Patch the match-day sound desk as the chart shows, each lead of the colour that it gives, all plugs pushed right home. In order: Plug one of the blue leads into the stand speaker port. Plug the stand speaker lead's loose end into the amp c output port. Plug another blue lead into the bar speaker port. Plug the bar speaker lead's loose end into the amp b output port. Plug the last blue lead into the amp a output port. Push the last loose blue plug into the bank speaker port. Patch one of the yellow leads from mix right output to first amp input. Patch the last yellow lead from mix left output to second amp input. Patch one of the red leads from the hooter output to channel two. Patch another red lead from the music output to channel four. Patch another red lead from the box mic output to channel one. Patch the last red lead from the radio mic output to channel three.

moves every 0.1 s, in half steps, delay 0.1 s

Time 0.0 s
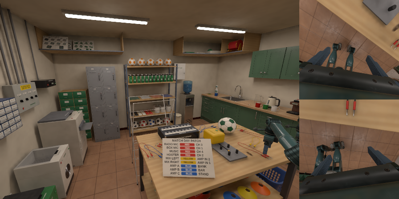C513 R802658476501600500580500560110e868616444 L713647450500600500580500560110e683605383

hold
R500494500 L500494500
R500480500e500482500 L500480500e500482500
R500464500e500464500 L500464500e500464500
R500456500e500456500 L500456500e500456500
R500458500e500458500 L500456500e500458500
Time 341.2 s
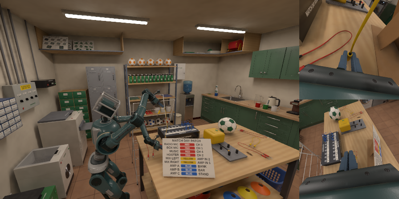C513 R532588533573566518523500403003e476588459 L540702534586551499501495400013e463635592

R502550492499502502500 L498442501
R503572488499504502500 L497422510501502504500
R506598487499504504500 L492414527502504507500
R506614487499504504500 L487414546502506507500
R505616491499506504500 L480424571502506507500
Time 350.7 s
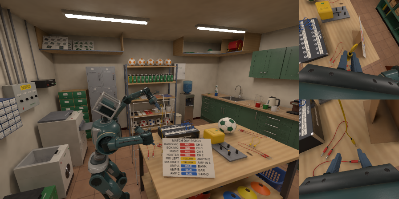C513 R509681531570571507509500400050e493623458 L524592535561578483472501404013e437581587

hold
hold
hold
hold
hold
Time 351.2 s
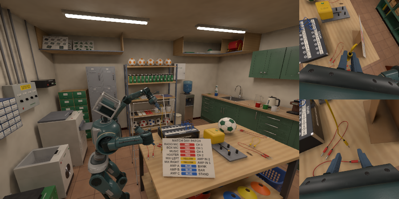C513 R509681531570571507509500400050e493623458 L524592535561578483472501404013e437581587

hold
hold
hold
hold
hold
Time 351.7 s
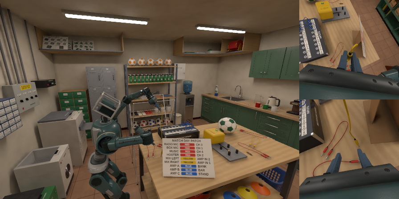C513 R509681531570571507509500400050e493623458 L524592535561578483472501404013e437581587

hold
hold
hold
hold
hold
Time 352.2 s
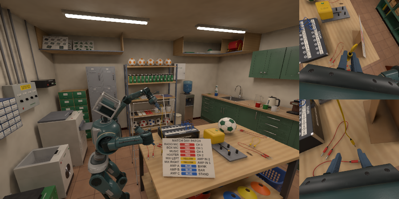C513 R509681531570571507509500400050e493623458 L524592535561578483472501404013e437581587

hold
hold
hold
hold
hold
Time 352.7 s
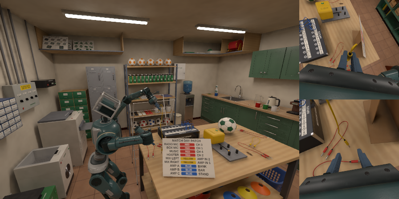C513 R509681531570571507509500400050e493623458 L524592535561578483472501404013e437581587

hold
hold
hold
hold
hold
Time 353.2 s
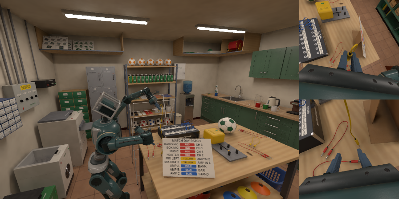C513 R509681531570571507509500400050e493623458 L524592535561578483472501404013e437581587

hold
hold
hold
hold
hold
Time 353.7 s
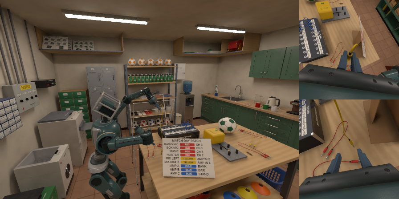C513 R509681531570571507509500400050e493623458 L524592535561578483472501404013e437581587

hold
hold
hold
hold
hold
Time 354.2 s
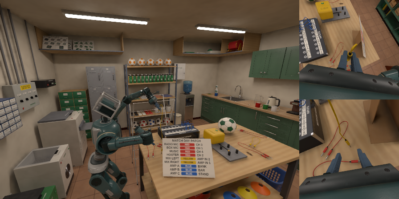C513 R509681531570571507509500400050e493623458 L524592535561578483472501404013e437581587

hold
hold
hold
hold
hold
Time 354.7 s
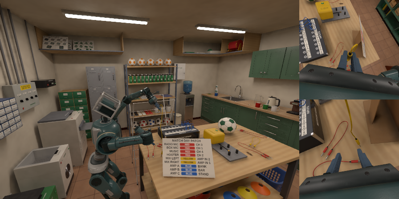C513 R509681531570571507509500400050e493623458 L524592535561578483472501404013e437581587

hold
hold
hold
hold
hold
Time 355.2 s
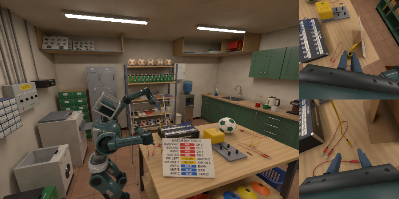C513 R509681531570571507509500400050e493623458 L524592535561578483472501404013e437581587

hold
hold
hold
hold
hold
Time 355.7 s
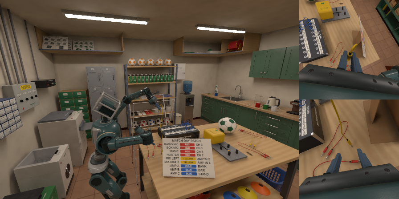C513 R509681531570571507509500400050e493623458 L524592535561578483472501404013e437581587

hold
hold
hold
hold
hold
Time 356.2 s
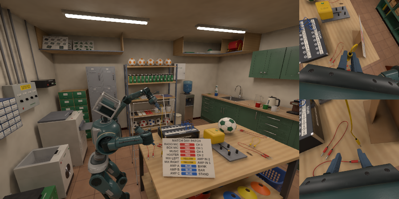C513 R509681531570571507509500400050e493623458 L524592535561578483472501404013e437581587

hold
hold
hold
hold
hold
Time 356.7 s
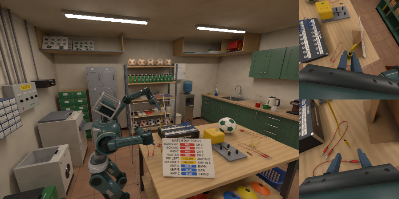C513 R509681531570571507509500400050e493623458 L524592535561578483472501404013e437581587

hold
hold
hold
hold
hold
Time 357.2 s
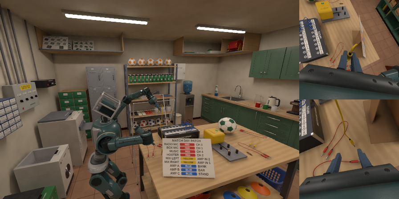C513 R509681531570571507509500400050e493623458 L524592535561578483472501404013e437581587

hold
hold
hold
hold
hold
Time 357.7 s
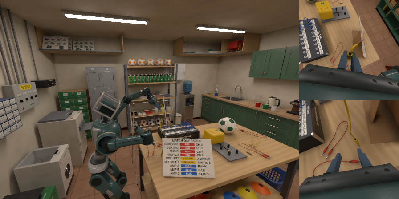C513 R509681531570571507509500400050e493623458 L524592535561578483472501404013e437581587

hold
hold
hold
hold
hold
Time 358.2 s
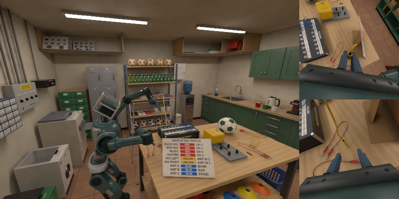C513 R509681531570571507509500400050e493623458 L524592535561578483472501404013e437581587

hold
hold
hold
hold
hold
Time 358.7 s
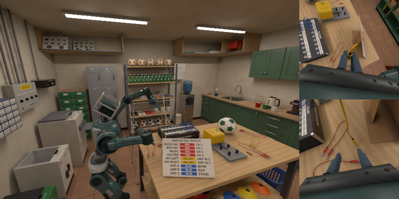C513 R509681531570571507509500400050e493623458 L524592535561578483472501404013e437581587

hold
hold
hold
hold
hold
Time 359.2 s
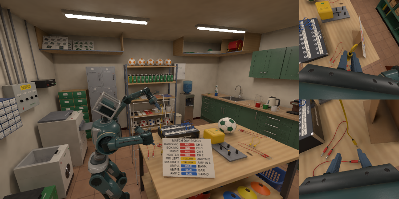C513 R509681531570571507509500400050e493623458 L524592535561578483472501404013e437581587

hold
hold
hold
hold
hold
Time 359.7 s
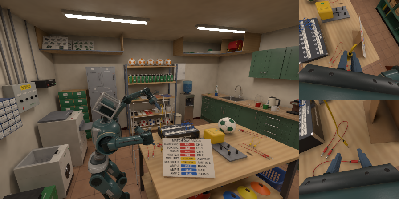C513 R509681531570571507509500400050e493623458 L524592535561578483472501404013e437581587

hold
hold
hold
hold
hold
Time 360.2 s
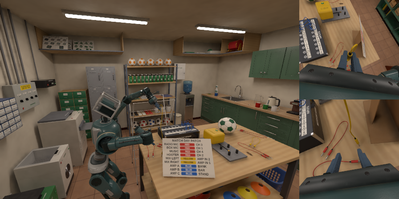C513 R509681531570571507509500400050e493623458 L524592535561578483472501404013e437581587

hold
hold
hold
hold
hold
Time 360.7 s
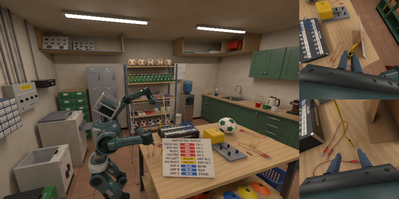C513 R509681531570571507509500400050e493623458 L524592535561578483472501404013e437581587

hold
hold
hold
hold
hold
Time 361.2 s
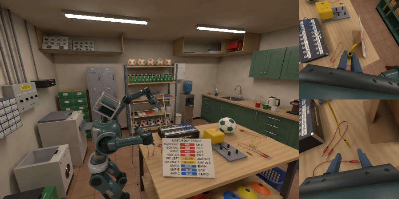C513 R509681531570571507509500400050e493623458 L524592535561578483472501404013e437581587

hold
hold
hold
hold
hold
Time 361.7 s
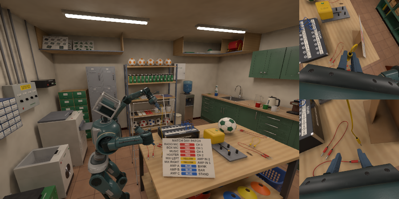C513 R509681531570571507509500400050e493623458 L524592535561578483472501404013e437581587

hold
hold
hold
hold
hold
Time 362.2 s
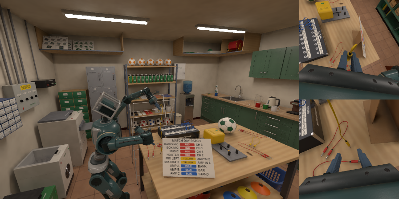C513 R509681531570571507509500400050e493623458 L524592535561578483472501404013e437581587

hold
hold
hold
hold
hold
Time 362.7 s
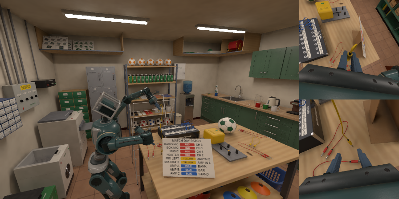C513 R509681531570571507509500400050e493623458 L524592535561578483472501404013e437581587

hold
hold
hold
hold
hold
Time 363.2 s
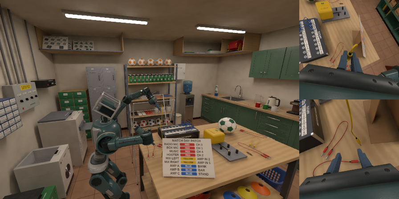C513 R509681531570571507509500400050e493623458 L524592535561578483472501404013e437581587

hold
hold
hold
hold
hold
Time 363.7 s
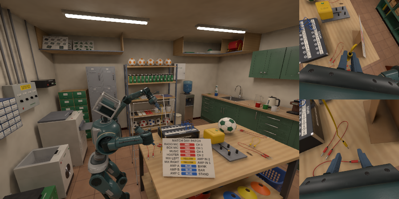C513 R509681531570571507509500400050e493623458 L524592535561578483472501404013e437581587

hold
hold
hold
hold
hold
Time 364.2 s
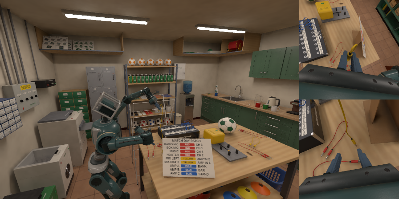C513 R509681531570571507509500400050e493623458 L524592535561578483472501404013e437581587

hold
hold
hold
hold
hold
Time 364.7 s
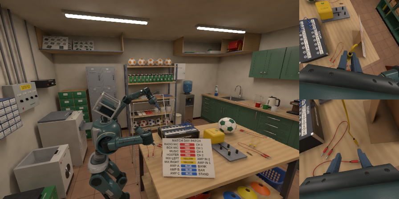C513 R509681531570571507509500400050e493623458 L524592535561578483472501404013e437581587

hold
hold
hold
L500504500
L500510500
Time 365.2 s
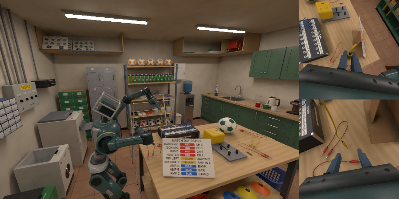C513 R509681531570571507509500400050e493623458 L524593535561578483472501404013e437581587

L500514500
L500512500
hold
hold
hold
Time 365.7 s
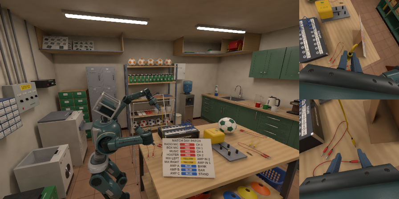C513 R509681531570571507509500400050e493623458 L524595535561578483472501404013e437581589

hold
L500500500
hold
hold
hold
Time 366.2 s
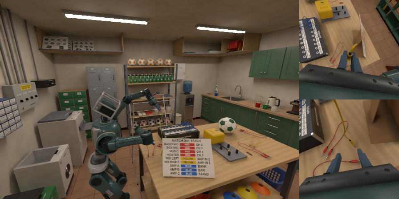C513 R509681531570571507509500400050e493623458 L524595535561578483472501404013e437581589

R508514500493500504500
R519530497485500510500
R530548496477502516500
R537560494471502521500
R540562492471502521500
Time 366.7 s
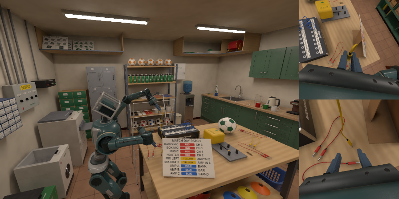C513 R515691530562578493509484402050e494626462 L524595535561578483472501404013e437581589

R541558495474504520500
R540546497482502514500
R537532500492500506500
R539524503498500501500
R536522504
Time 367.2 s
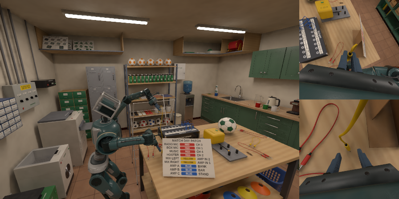C513 R526703529553583480510471405050e495632469 L524595535561578483472501404013e437581589

R531516502
R522512502
R510506501
R502502501500500500460
R500500500500500500460
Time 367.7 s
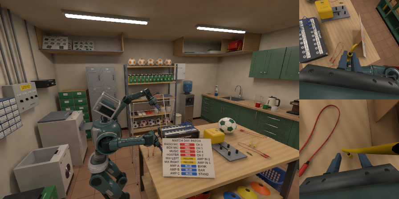C513 R531705530553583480510471405045e495634470 L524595535561578483472501404013e437581589

R500500500500500500460
R500500500500500500464
hold
hold
hold
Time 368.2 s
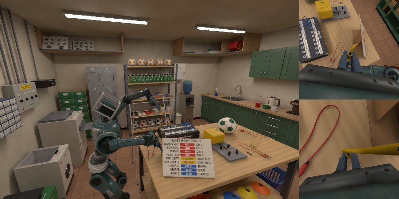C513 R531705530553582480510471405013e495634470 L524595535561578483472501404013e437581589

hold
hold
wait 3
R499490502502498499500 L487498515
R499474502505498497500 L469494535499500498500
R498454499505496497500 L448490560497498495500
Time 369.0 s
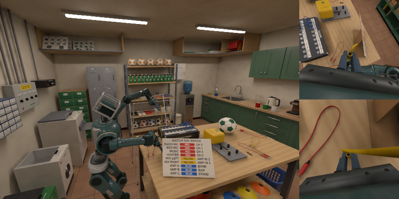C513 R531703530554582482510472404012e495632469 L521594539561577483472501404013e434580594

R497440497507494496500 L432490579498498493500e432488593
R495434495509492496500 L426484585498498493500e423492589
R495432495509492496500 L426478587499496496500
R494430492507492496500 L427480590499496496500
R492428492507492496500 L429486592500496494500
